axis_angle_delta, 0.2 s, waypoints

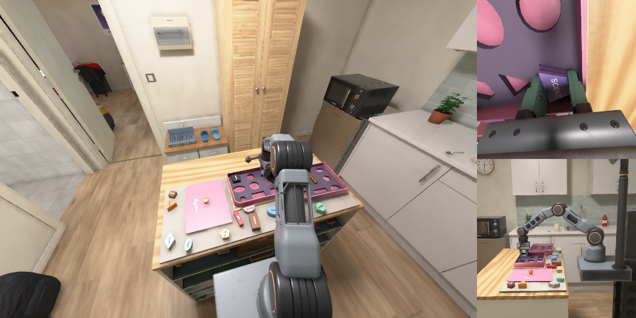R 590 -148 938, 0 0 -100, 100 3 0, 32. Base. Camera 21 146 1581, 73 -18 -66, -24 -97 0

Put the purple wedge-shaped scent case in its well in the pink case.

position: 0.0 0.0 0.0; rotation: 0.29 0.30 0.91 0.1; gripper: 4.6
base: 0.0 0.0 0.0
